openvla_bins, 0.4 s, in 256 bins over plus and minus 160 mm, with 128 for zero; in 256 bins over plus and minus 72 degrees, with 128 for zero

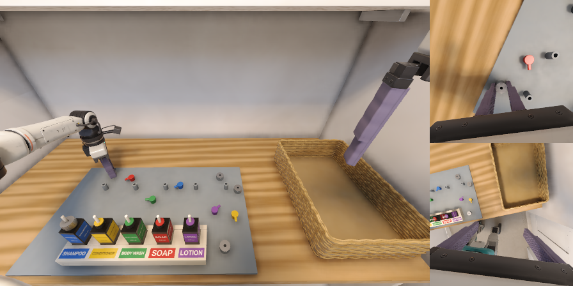R 277 33 237, 0 80 61, 94 21 -27, 128. L -445 127 721, 0 79 61, 56 50 -66, 30. Base. Head 20 37. Camera 562, 0 -80 -60

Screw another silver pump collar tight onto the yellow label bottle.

128 128 128 128 128 128 255 129 117 116 128 120 122 41 128 128 128 128 128
